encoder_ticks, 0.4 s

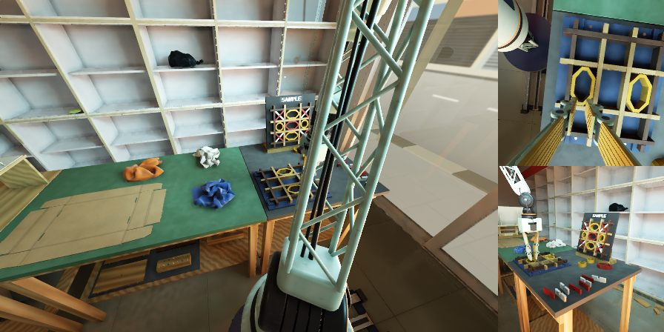R joints 68 23 130 1 27 -124, 234 -507 80, 1 0 -100, 82 -57 1, 21. Torso joints 28. Base. Camera 37 145 651, 52 -59 -61, -75 -66 0
2825,2307,3532,2057,2350,633,21,28,0,0,2048

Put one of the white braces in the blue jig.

2918,2347,3441,2057,2401,556,18,28,0,0,2048
